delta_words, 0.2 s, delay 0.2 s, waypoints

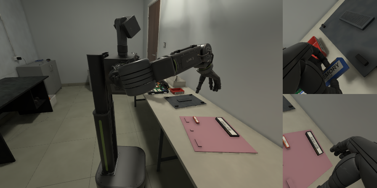R 311 232 575, 0 100 0, 91 0 40, 81, tips 13 -10 103, 18 89 104, 3 90 105, -11 90 102, -24 88 86. L 242 499 1221, 0 100 -1, -99 0 -17, 16, tips 15 -19 91, 15 -58 92, 6 -36 58, -9 -34 51, -18 -34 46. Base. Camera 572, 0 41 91, 100 -1 0

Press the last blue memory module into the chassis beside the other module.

R near 1 tipaway 0t500500500i500500500m500500500r500500500l500500500 L left 30 down 17 away 125 ccw 2 close 4t499498499i500503499m500500500r501500501l500500500 B500500500
